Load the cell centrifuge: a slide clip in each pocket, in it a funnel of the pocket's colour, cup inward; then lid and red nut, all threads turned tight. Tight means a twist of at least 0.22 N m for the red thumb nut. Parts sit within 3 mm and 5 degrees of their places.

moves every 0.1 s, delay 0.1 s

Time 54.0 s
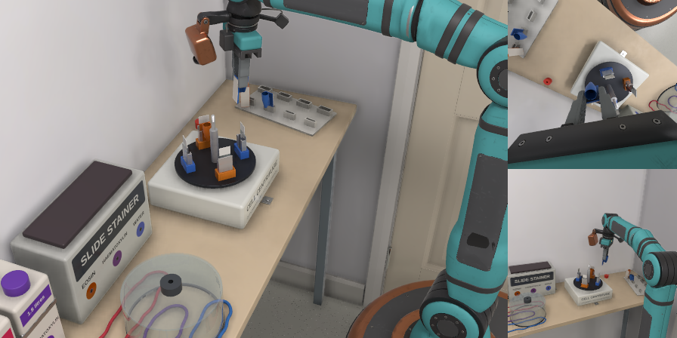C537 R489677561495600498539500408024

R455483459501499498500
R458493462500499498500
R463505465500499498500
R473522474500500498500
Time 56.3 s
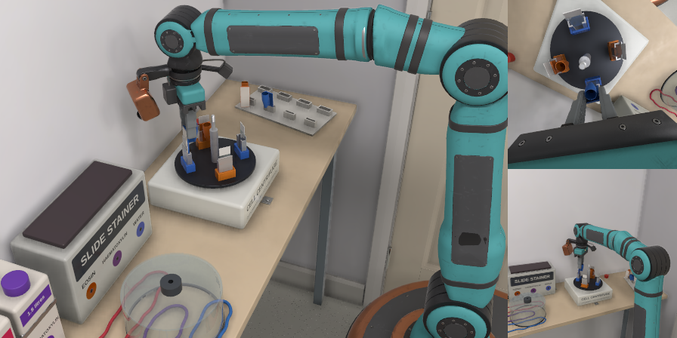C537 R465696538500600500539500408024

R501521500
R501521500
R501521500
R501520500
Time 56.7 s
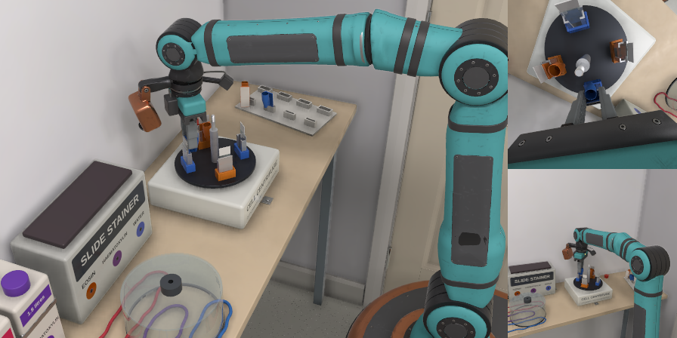C537 R465703539500600500539500408024

R501516500
R500515499
R500515499
hold
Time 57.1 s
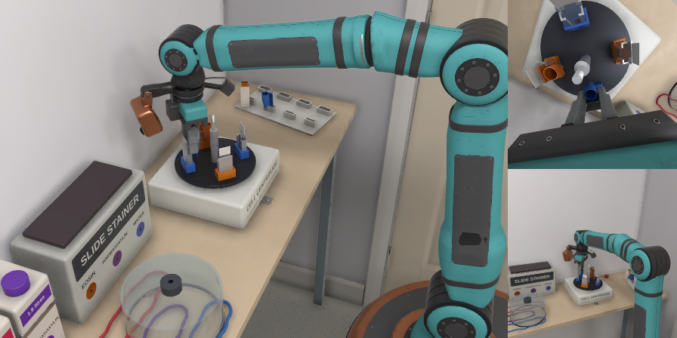C537 R465705539499600499539500408024

hold
R500511499501500499500
R500507499
R501504499
R501501500501500500510
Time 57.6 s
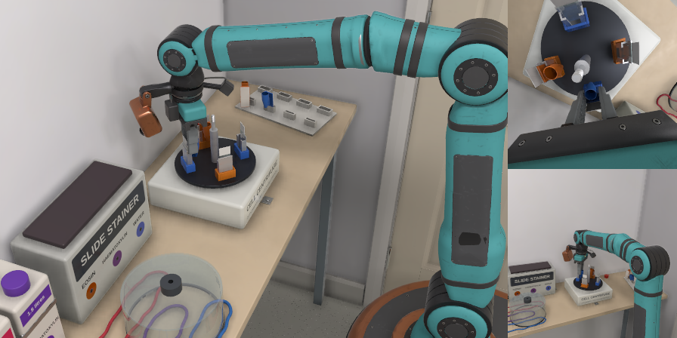C537 R465705539500600500539500408024

R501500500
R501496499
R502490499
R501484499
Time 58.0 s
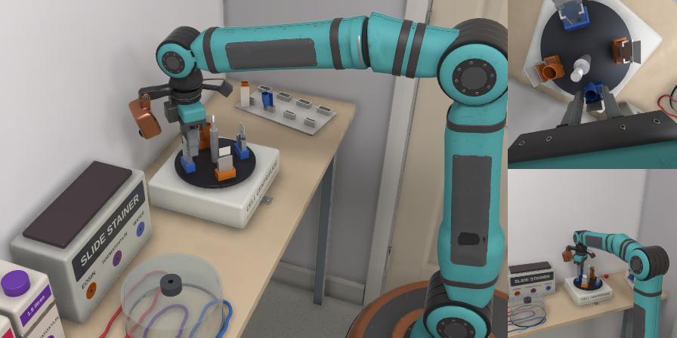C537 R464705539500600500539500408034

R501471500
R501458500
R504448503500503500500
R508445508500506500500
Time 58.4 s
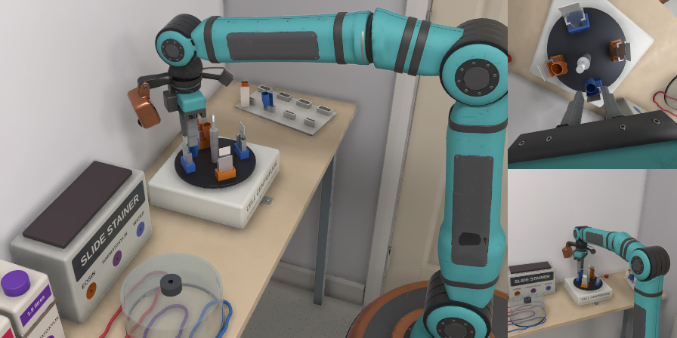C537 R465697539500600501539501408034

R515455517499513500500
R522470526499520500504
R529491536500528501500
R534507543500533501500
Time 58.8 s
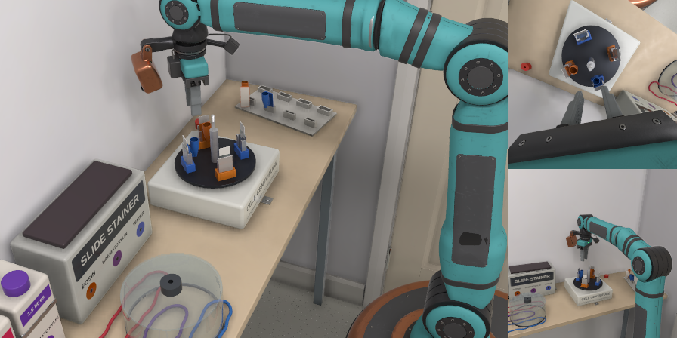C537 R469681544500600500527500404038

R536518548500535501500
R535522550500536500500
R532523552501536500500
R529523554501536500500
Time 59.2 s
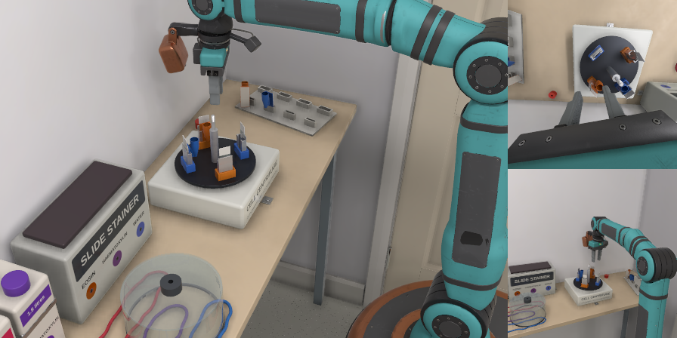C537 R481686562499600499480499402038

R525522556501535500500
R521522557501535500500
R517522559501534500500
R514522560501533500500
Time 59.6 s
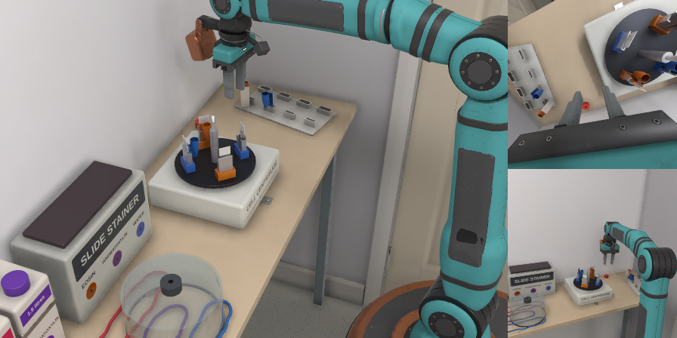C537 R489693580498600500445499417038

R510521561502532500500
R507521561502531500500
R504520562502531500500
R503519562501530500500
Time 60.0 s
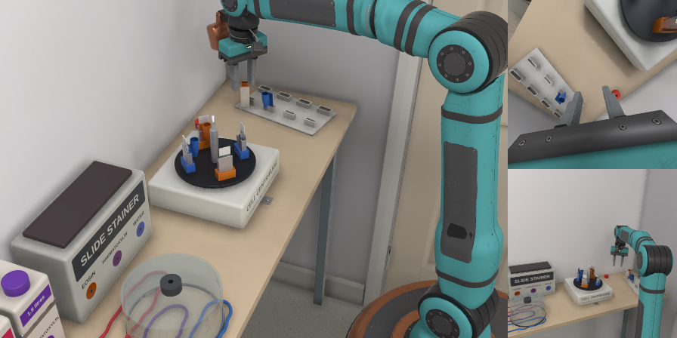C537 R493702604498600502414499449038

R502519561501530500500
R501518558502528500500
R501519550502524500500
R501520538501519500500
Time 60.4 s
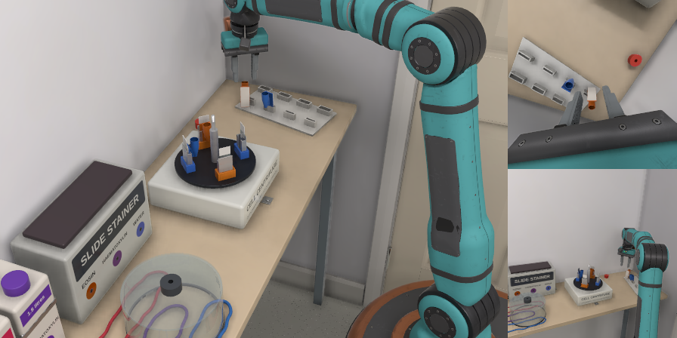C537 R493708623499600502402500479038

R501519523501511500500
R501516510501505500500
R501509502
hold
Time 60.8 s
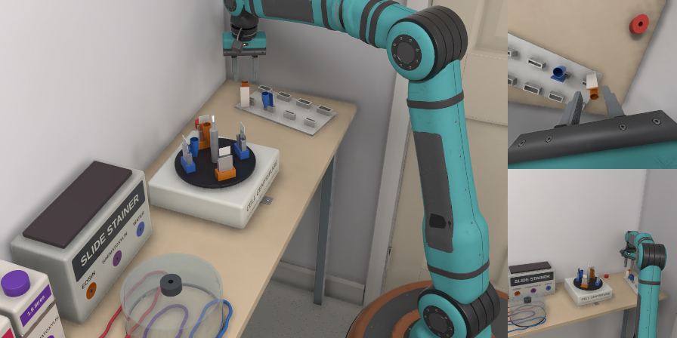C537 R493716633500600503400500496038

hold
hold
R500502500500501500500
R500506500500502500500
R500512500
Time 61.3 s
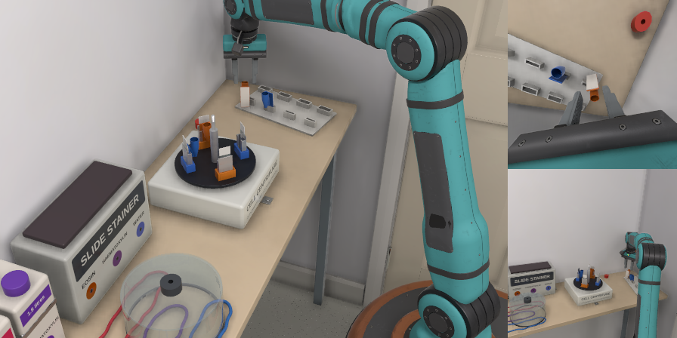C537 R493717634500600504400500496038

R501516500
R501516500
R501512500
R501506499
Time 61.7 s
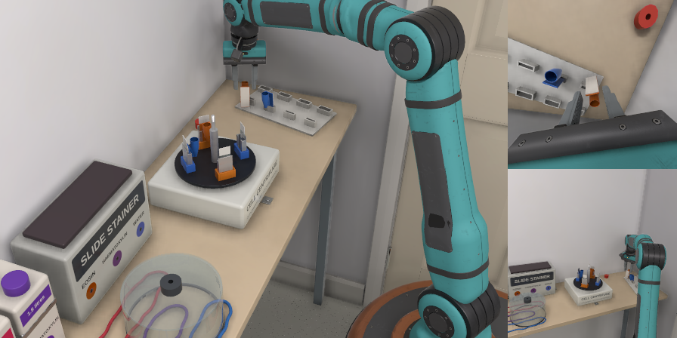C537 R493723634500600504400500498038

hold
hold
R500498499501500500462
hold
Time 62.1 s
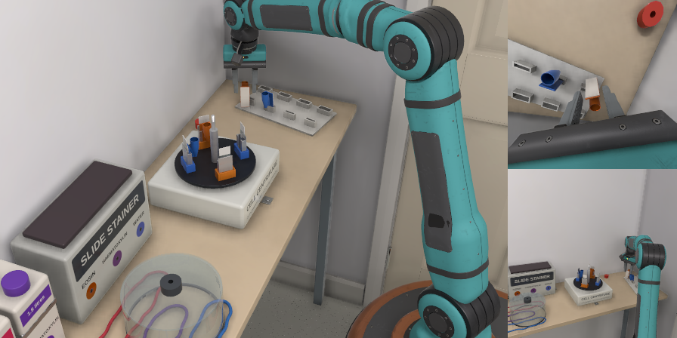C537 R493724634500600504400500498038

hold
R501499499
R501498499
R501493500
R501486501
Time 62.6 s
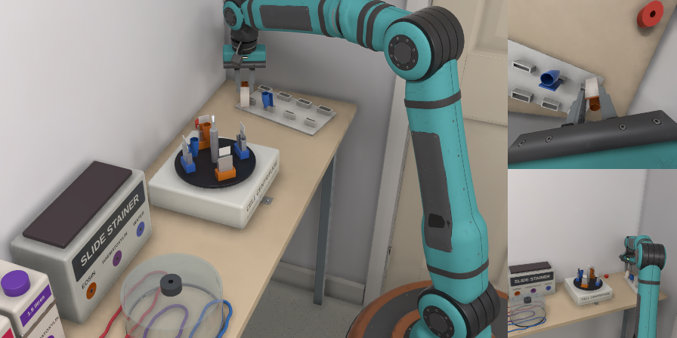C537 R493724634500600504400500498024

R501472501
R500461499
R499452489500499500500
R498451477501498500500
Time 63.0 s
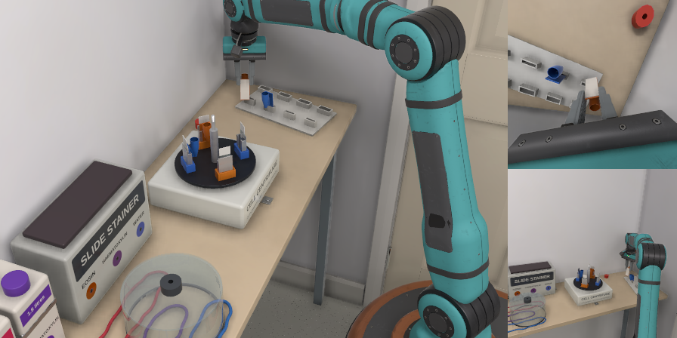C537 R493715634500600504400500498024

R497457461502496500500
R496467449502495500500
R495476441502494500500
R494480439502494500500
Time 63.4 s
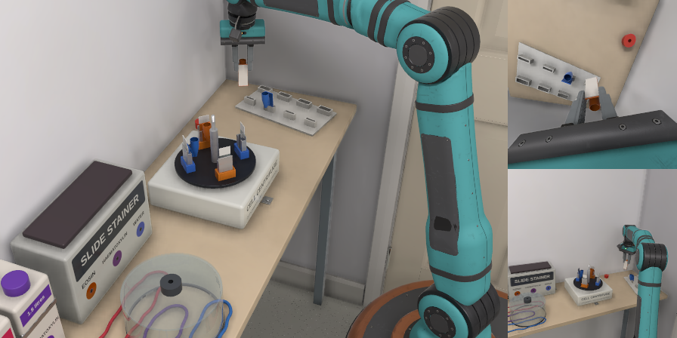C537 R491701621500600507400500493024

R495481439503493500500
R495480439503493501500
R495480439503493501500
R494481439502494501500
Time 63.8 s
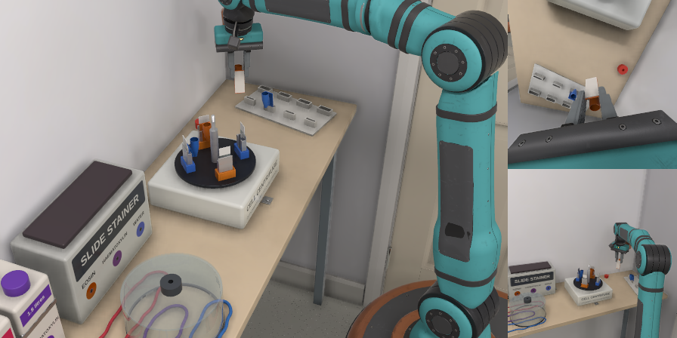C537 R489695600499599510401500485024

R494481439502494501500
R494482439502494501500
R494481438502494501500
R494481438502493501500
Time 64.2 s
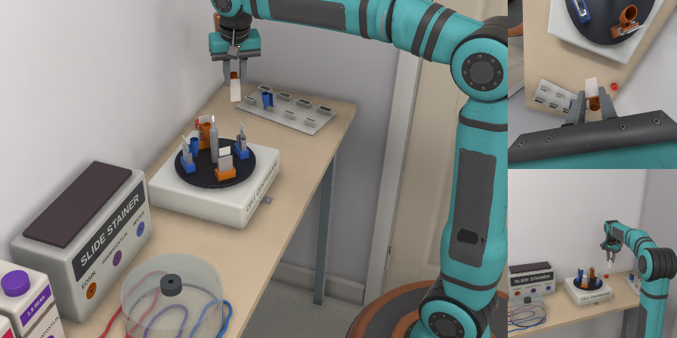C537 R488689581497599513402500478024

R494481439502493501500
R495481439502493501500
R495481439502494501500
R494482440502494501500
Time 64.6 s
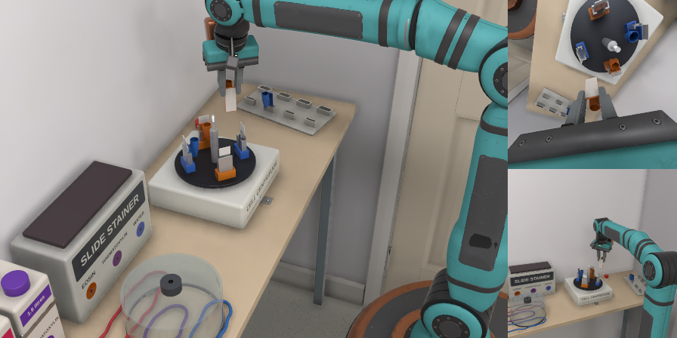C537 R486683560495599516405500470024

R494484442502494501500
R495489446502494501500
R496501457501495501500
R497513469
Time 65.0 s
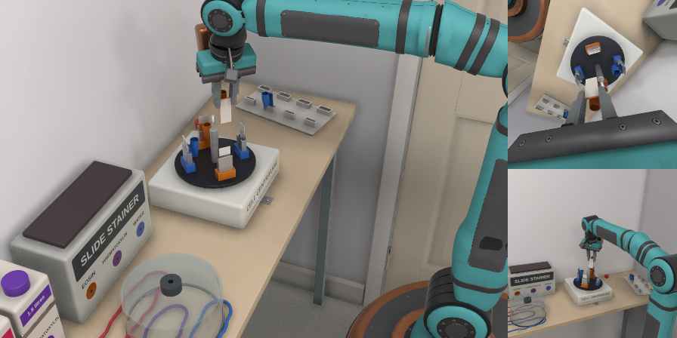C537 R484678539493598519407500463024

R499520483
R500519492500499500500
R501511498
hold
